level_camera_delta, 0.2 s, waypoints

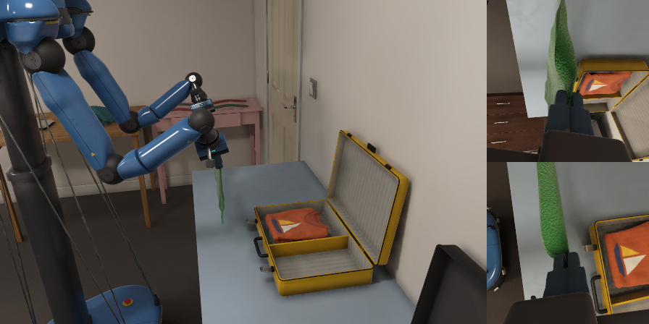R -104 521 1193, 13 84 53, 96 -24 15, 3. L -161 522 1555, 29 84 -47, 96 -24 15, 5. Base. Camera 831, -1 40 92, 100 4 0

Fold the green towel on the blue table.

R500500498500500500498 L500500500501500500497 B497551499
